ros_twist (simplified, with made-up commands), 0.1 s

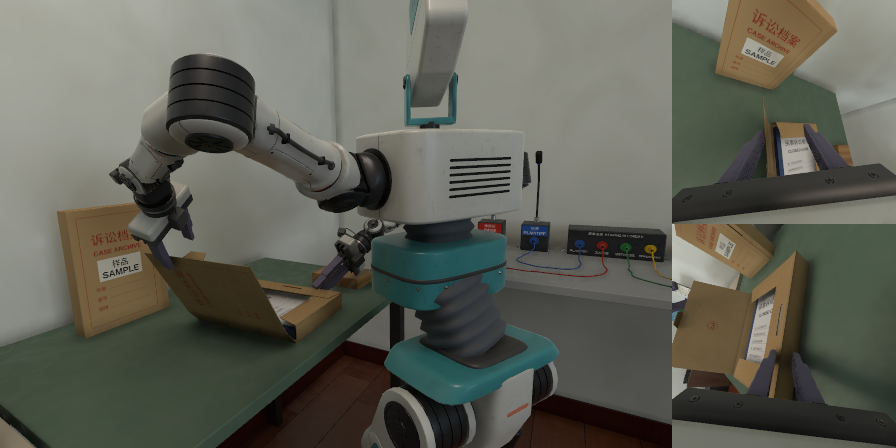R 397 113 43, -8 83 -56, 33 -51 -80, 29. L 354 486 225, 70 -22 -68, 42 -65 64, 72. Base. Camera -534 579 407, 86 -49 -17, -50 -87 -3

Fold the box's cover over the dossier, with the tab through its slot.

right_twist: {linear: {x: 0.000, y: 0.000, z: 0.000}, angular: {x: 0.00, y: 0.00, z: 0.00}}
right_gripper: {position: 0.028}
left_twist: {linear: {x: 0.137, y: -0.154, z: 0.065}, angular: {x: -0.05, y: 0.08, z: -0.06}}
left_gripper: {position: 0.072}
cmd_vel: {linear: {x: 0.000, y: 0.000}, angular: {z: 0.00}}
